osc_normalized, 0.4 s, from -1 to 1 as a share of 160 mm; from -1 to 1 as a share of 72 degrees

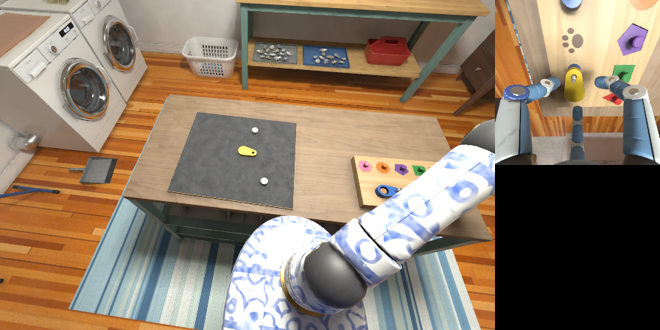R 403 -480 114, 2 -5 -100, 87 -49 4, 60, tips 0 -38 146, 33 19 146, -32 19 147. Base. Camera 8 159 778, 52 6 -85, 12 -99 0

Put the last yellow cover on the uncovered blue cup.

[0.107, 0.582, 0.014, 0.002, 0.007, 0.088, 0.15, 0.000, 0.000, 0.000, 0.000, 0.000, 0.000, 0.000, 0.000, 0.000, 0.000, 0.000, 0.000]
